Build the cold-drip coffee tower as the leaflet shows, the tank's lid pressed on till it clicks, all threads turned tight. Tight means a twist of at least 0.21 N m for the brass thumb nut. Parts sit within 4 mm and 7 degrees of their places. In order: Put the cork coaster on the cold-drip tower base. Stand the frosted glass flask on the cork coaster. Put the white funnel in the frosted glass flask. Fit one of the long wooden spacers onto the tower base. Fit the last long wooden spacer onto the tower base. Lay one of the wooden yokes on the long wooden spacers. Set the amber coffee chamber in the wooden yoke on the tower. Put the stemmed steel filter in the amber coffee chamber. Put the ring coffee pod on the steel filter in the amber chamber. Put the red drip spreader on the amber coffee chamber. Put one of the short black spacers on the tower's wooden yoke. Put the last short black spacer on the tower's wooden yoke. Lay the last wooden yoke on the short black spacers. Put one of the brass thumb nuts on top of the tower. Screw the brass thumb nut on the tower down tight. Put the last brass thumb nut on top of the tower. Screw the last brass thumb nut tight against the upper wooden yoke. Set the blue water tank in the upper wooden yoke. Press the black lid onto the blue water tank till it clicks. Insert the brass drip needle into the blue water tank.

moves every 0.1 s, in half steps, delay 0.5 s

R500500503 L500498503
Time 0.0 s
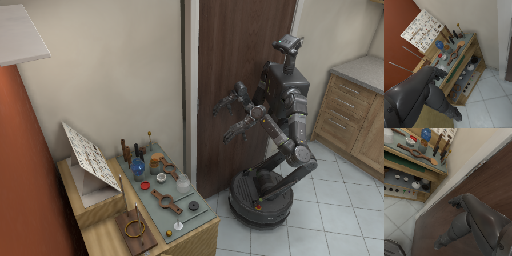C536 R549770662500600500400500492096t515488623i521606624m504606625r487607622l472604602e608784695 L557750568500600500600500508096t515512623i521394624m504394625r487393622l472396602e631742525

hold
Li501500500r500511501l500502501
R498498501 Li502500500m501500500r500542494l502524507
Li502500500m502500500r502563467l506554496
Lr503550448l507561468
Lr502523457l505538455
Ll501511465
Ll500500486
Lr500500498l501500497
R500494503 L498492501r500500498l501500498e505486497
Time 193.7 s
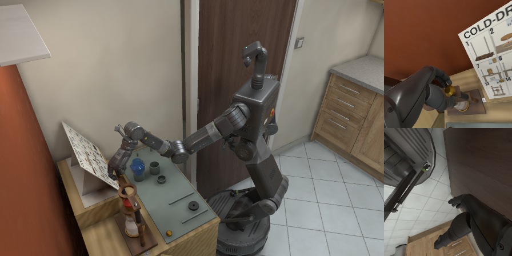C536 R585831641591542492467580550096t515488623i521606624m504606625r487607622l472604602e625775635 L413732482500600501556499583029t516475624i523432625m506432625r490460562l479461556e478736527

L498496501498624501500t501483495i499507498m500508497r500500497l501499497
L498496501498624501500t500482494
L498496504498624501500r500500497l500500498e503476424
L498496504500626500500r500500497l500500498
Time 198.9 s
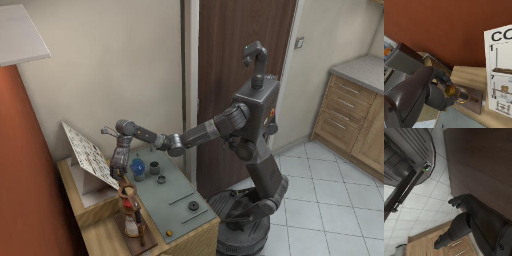C536 R585831641591542492467580550096t515488623i521606624m504606625r487607622l472604602e625774635 L412733482500600501521499598025t514474624i524434625m506434625r490459566l479461559e474731534

L500496503500626500500t500483495i499508498m500509497l501499498e500468421
L500496503501624502500r500500497l500500498
L500496503501624502500
L500496503501620502500t499482495i499507498r499499497l500500498
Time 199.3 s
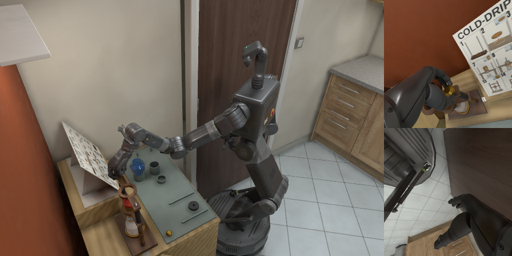C536 R585831641591542492467580550096t515488623i521606624m504606625r487607622l472604602e624774635 L413733482500600500580500560022t516472624i524435624m506435624r490460563l479461557e477736531

L498494504500614500500e502412417
L498494504502592499500e509414427
L501496502502554499500t498482495i499505499m500506498r500499499l500499499
Lt497484495
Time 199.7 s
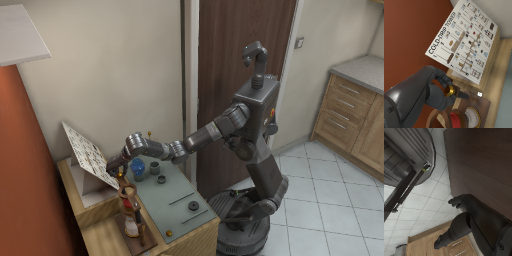C536 R585831641591542492467580550096t515488623i521606624m504606625r487607622l472604602e625774635 L413733482500600499598500481022t516472624i524436624m506435625r491460560l479460554e477731518

Lt497486496r500499499l500499499
Lt497487496m500506497r500499499l500499499
L500496503500496500500t497489497i499504499m500505498
L498496504500468500500t499495499i500502499m500502499
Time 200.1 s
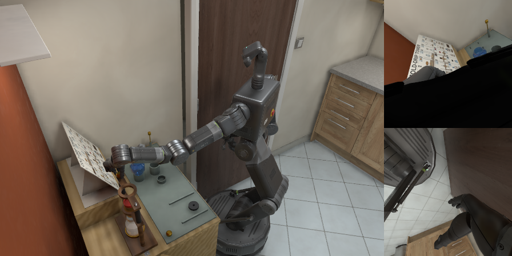C536 R585831641591542492467580550096t515488623i521606624m504606625r487607622l472604602e625775635 L413733482500600499559499419022t517473624i524436624m506436625r490459557l479460552e478716503

L498496504499432498500t501500500i500499500m500500501r500501501l500501501
L498498504500400497500t500501500i500499500m500499500
L501500504500384497500t501501500i500498500m500498500e507584561
L501500504502378499500t501501500i500498500m500497500
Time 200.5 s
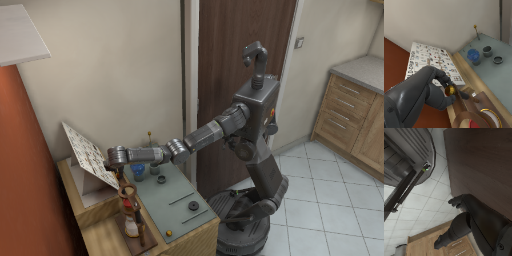C536 R585831641591542492467580550096t515488623i521606624m504606625r487607622l472604602e625774635 L413733482499600500552500414022t516473624i524435625m506435625r490458556l478459551e478714501

L501500504500374497500t501501500i500498500m500497500
L501500504500374497500
L501500504499374498500
L500500503499372498500i500499500m500499500r500500503l501501502
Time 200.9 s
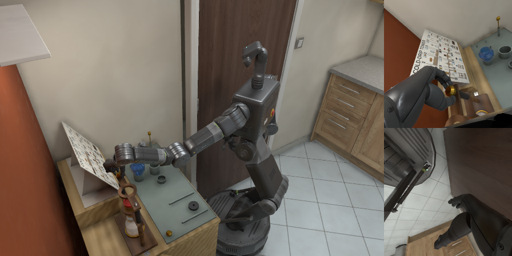C536 R585831641591542492467580550096t515488623i521606624m504606625r487607622l472604602e625774635 L412732482499600500579500439026t515475625i524434625m506435626r490458557l478459552e479724505

L500500503499372498500t499500500m500499500r500501504l501501505
L500498503499372498500t499494500i500504500m500505500r500501508l501501507
L500498503497372500500i500504500e465454557
L500496503497416500500i500504500e467454570
